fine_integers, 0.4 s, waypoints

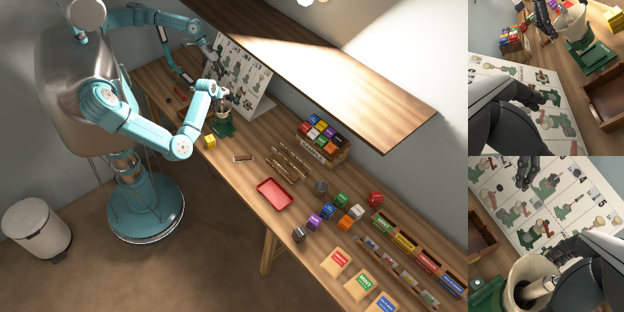R 506 -57 956, 0 -2 -100, 85 53 -1, 83, tips 15 -3 124, 24 97 125, 7 94 125. L 541 201 953, 0 0 -100, -50 86 0, 96, tips 15 12 123, 21 -106 124, 4 -106 125. Base. Camera 188 -1109 2069, 20 56 -81, 94 -34 -1
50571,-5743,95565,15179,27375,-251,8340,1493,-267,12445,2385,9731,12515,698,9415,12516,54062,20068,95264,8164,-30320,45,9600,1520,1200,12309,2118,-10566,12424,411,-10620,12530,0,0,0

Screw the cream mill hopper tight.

50571,-5743,95765,23715,20417,84,6944,1594,1825,12604,2286,8622,12648,653,8267,12419,54041,20052,95258,8166,-30328,42,9600,1520,1200,12309,2118,-10566,12424,411,-10619,12530,1,-49,1
